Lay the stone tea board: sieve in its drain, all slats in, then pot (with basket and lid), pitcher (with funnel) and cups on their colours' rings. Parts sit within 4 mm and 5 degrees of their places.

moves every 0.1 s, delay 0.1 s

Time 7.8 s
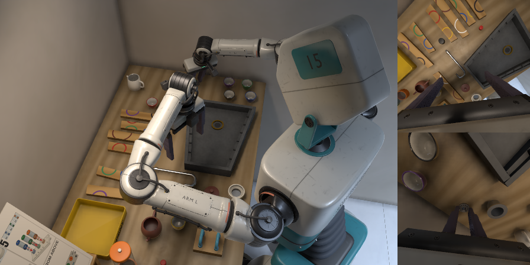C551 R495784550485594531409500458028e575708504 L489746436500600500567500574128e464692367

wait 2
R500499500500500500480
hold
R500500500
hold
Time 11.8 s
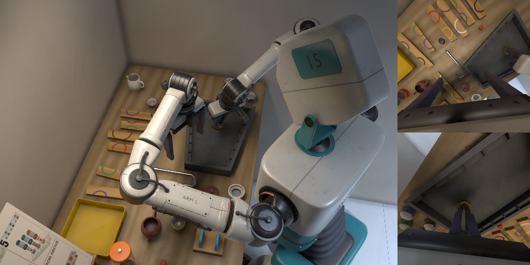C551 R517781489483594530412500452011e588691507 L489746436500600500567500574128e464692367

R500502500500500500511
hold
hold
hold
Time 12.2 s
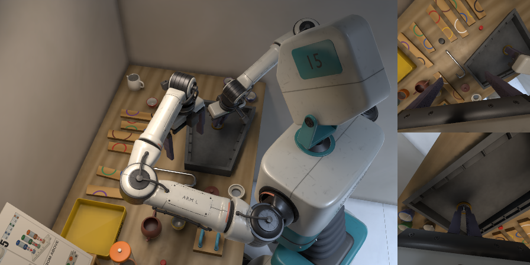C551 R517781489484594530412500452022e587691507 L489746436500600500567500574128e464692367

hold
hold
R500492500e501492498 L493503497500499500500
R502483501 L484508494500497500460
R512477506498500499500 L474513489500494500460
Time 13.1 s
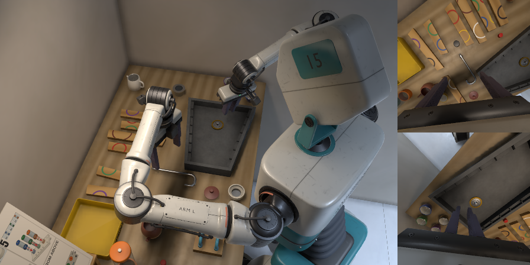C551 R529768495487596523412500452022e601686510 L471754429501600500556500583090e461698357

R542482523491500494500 L459519484500486501460
R542483523491500494500 L459519484500486500460
R542483523492500494500e540505499 L459520484500486500460
R542484523493500494500e536505497 L459520484500486501474e500506489
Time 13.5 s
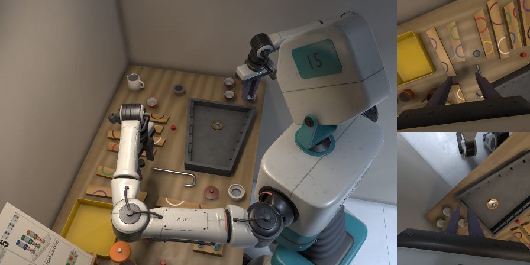C551 R548760505494599509412499452022e624689513 L453763422501600500537499593061e460703349

R540486522494500495500e532506496 L459520484500487501500
R531493518495501497500 L461520485500489501500
R521498513 L465520486500492501500
R511500507500500498500 L474517490500495501500
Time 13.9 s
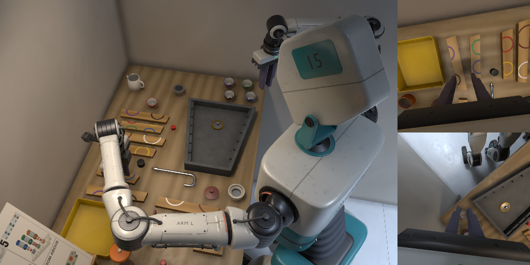C551 R563755513498600500412499452022e639692512 L435772416501600500519500598046e460706345

R503500502 L484513494500497501500
L492508498
L497503499
L499500500
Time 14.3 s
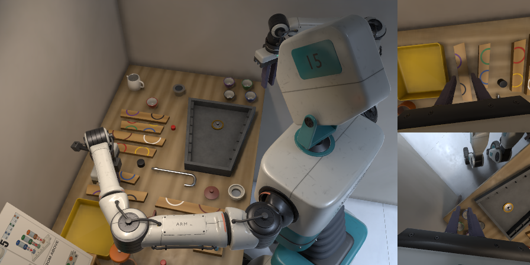C551 R565755515500600500412500452022e640693511 L429777413500600500515500599046e460709345

hold
hold
L500510500
L499519500
L499520500
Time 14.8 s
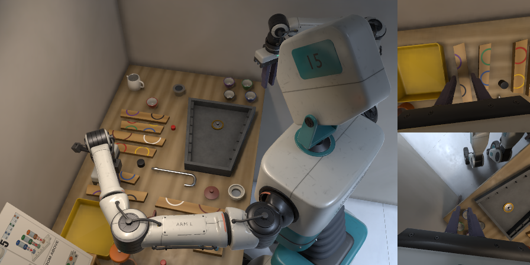C551 R565755515500600500412500452022e640693511 L429780413500600500515500599046e460709345

L500514500
L501508500
L500503500
hold
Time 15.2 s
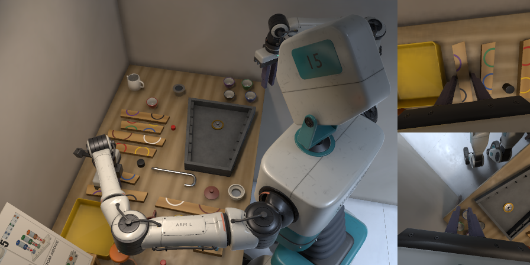C551 R565755515500600500412500452022e640693511 L428785413500600500515500599046e460712345

L500500500500499499480
hold
L500500500500500500500
hold
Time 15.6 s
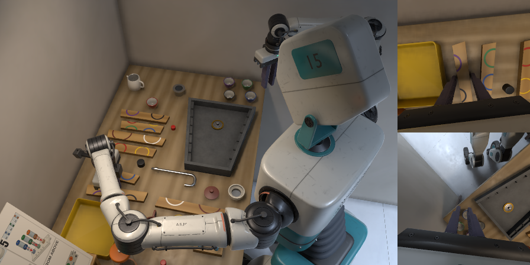C551 R565755515500600500412500452022e640693511 L428785413500600500514500599046e460712345

hold
hold
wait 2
L501492501
L504483503
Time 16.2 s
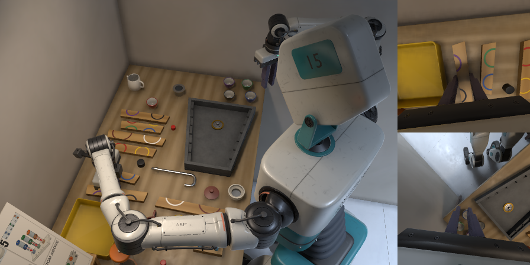C551 R565755515500600500412500452022e640693511 L428785413500600500515500599035e460712345

L513477511
L524476520
L532479527500501500500
L537484530e500491520
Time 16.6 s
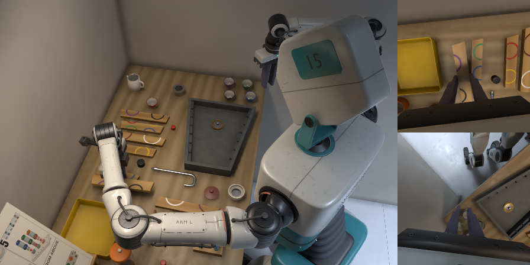C551 R565755515500600500412500452022e640693511 L436775420500600500515500599035e460709347

L539488531e501490522
L539491532
L539492532500501500500
L540493532
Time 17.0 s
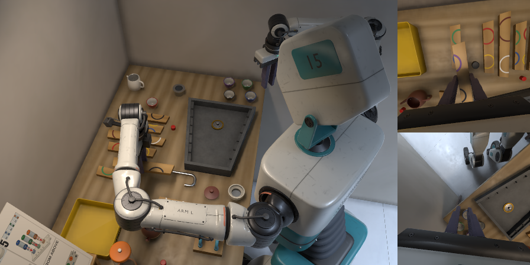C551 R565755515500600500412500452022e640693511 L453770433500600500515500599035e460705357

L540494532500501499500
L539495532
L539496533
L540496533501501500500
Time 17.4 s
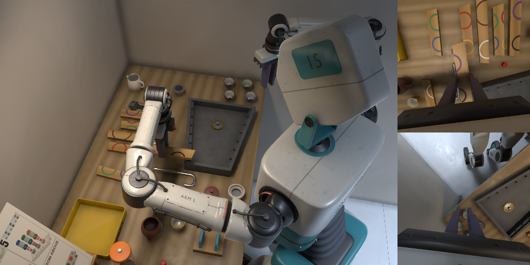C551 R565755515500600501412500452022e640693511 L471768447500600499517501599035e463703371

L540497532
L539497532
L539498533e520496536
L539499533500501500500e523496535
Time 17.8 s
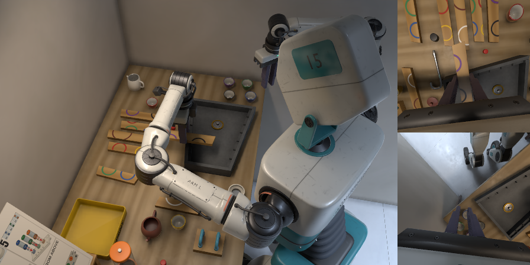C551 R565755515500600501412500452022e640693511 L489766462500600500518500598035e470702387

L539500532e526499536
L539502532e528499533
L538505531501501500500e529502531
L535508529
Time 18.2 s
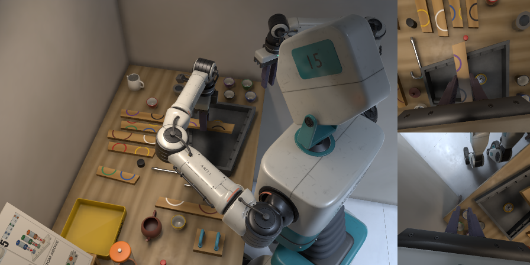C551 R565755515500600501412500452022e640693511 L507767476500600499519501598035e482701403

L525511521
L514512512
L506508505
L502503502
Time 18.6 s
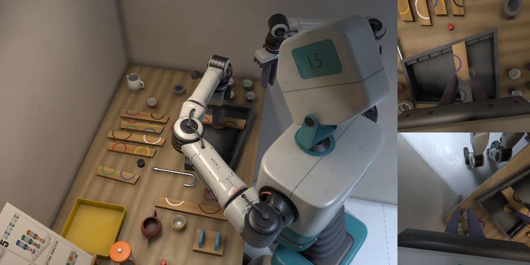C551 R565755515500600501412500452022e640693511 L516772484500600500519500598035e492704413

hold
hold
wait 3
L499505499
L498510499
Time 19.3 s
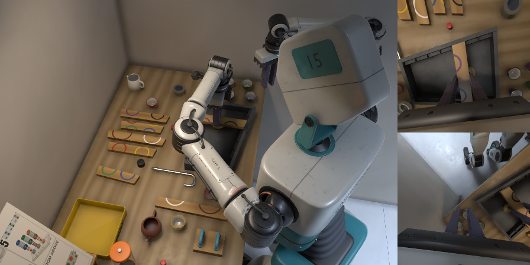C551 R565755515500600500412500452022e640693511 L517772484500600500519500598035e492705413

L499510500
L500508500
L500504500
L499502500500500500510
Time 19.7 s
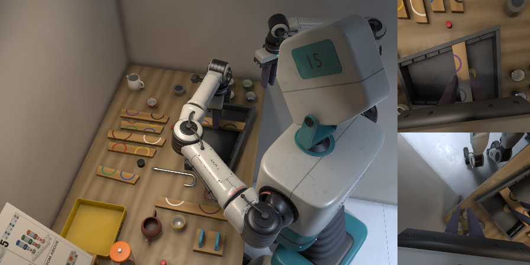C551 R565755515500600500412500452022e640693511 L516776484500600500519500598035e492707413

L499500500500500500506
hold
hold
hold
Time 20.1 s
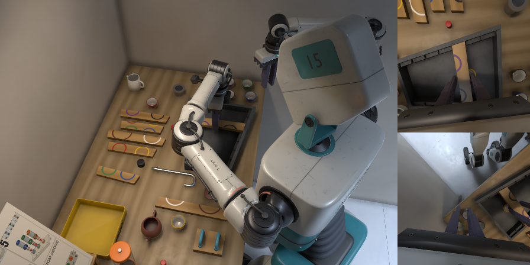C551 R565755515500600500412500452022e640693511 L516776484500600500519500598041e492707413

hold
L500492499
L496484498500500500504
L483482490
L470485482500501500500
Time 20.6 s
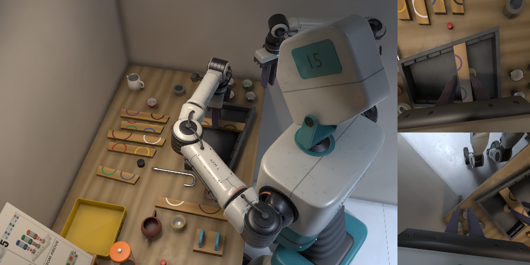C551 R565755515500600500412500452022e640693511 L515773484500600500519500598041e491705412

L461489476
L458493474500501500500
L457497474
L456499474499501500500
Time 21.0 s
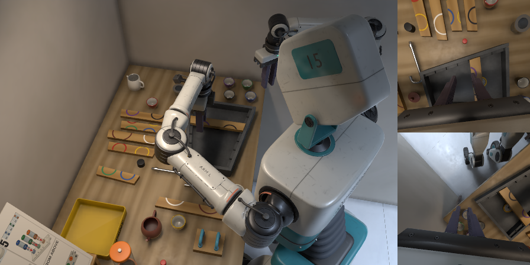C551 R565755515500600500412500452022e640693511 L499768474500600501520499598045e480702401

L456500473499502500500
L456500473
L456500474500501500500
L456501474500502500500
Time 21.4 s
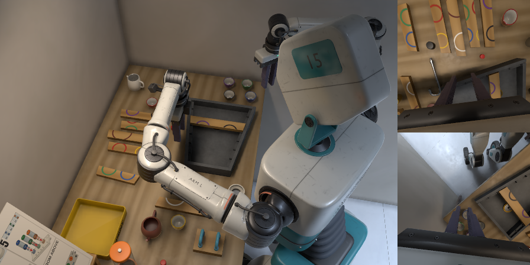C551 R565755515500600500412500452022e640693511 L480767462500600500522500597045e470703388

L456502473
L456502473499501500500
L456503474499501500500
L456504474500502501500
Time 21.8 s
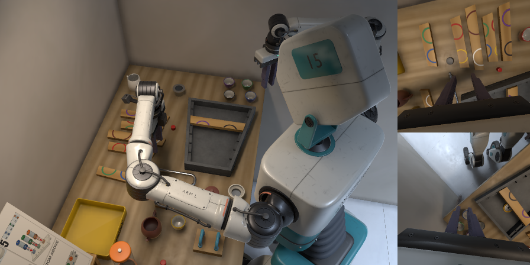C551 R565755514500600500412500452022e640693511 L460768451501600500525500597045e464704376

L456505474
L456506474500501500500
L458509475
L462512478
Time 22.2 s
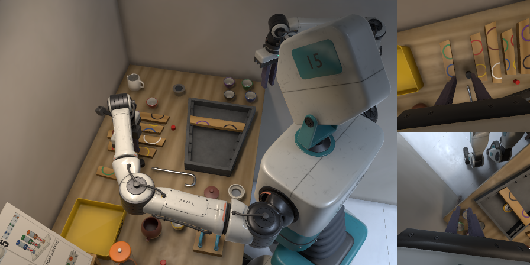C551 R565755514500600500412500452022e640693511 L440770439501600501527499596045e462706367

L472514484500501501500
L484513491
L493509496
hold
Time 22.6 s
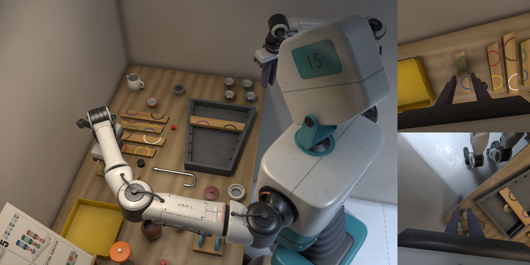C551 R565755514500600500412500452022e640693511 L428776432501600501528499596045e461709365

hold
L500500500
hold
hold
L500509500
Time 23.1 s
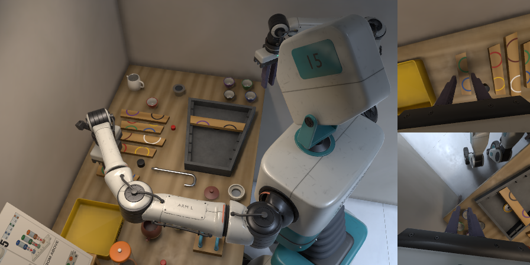C551 R565755515500600500412500452022e640693511 L427777432500600500528500596045e461710364

L500517500e500502501
L500517500e500502501
Re500501500 L500512500e500505502
L500507500
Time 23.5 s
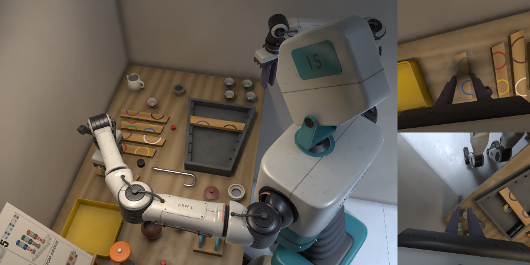C551 R565755515500600500412500452022e640693511 L427783432500600500528500596045e461711365

L500503500
hold
hold
L500500500499499500480
hold
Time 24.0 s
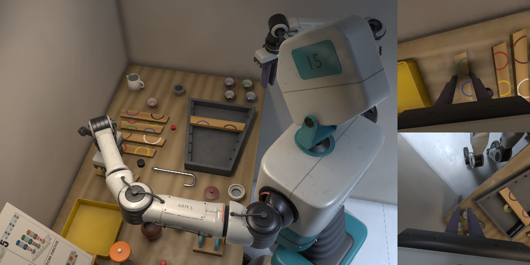C551 R565755515500600500412500452022e640693511 L427784432500600500528500596045e461712364

L500500500500500500500
hold
hold
hold
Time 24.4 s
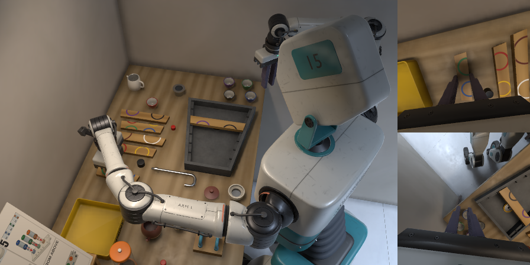C551 R565755514500600500412500452022e640693511 L427784431500600500527500596035e461712365

hold
hold
L501491501
L505482501
L518477503
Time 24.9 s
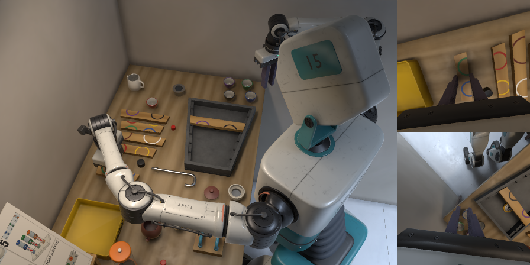C551 R565755515500600500412500452022e640693511 L427782432500600500527500596035e461711365

L532476505500499500500
L543479506
L549484507500499499500
L551489507500498499500
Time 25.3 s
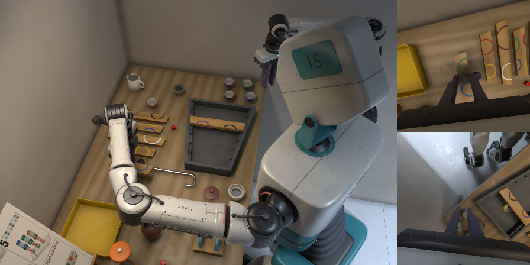C551 R565755515500600500412500452022e640693511 L443772434499600500526500596035e461707361

L551491508500498499500
L552493508500498499500
L553494508
L552494508499499499500
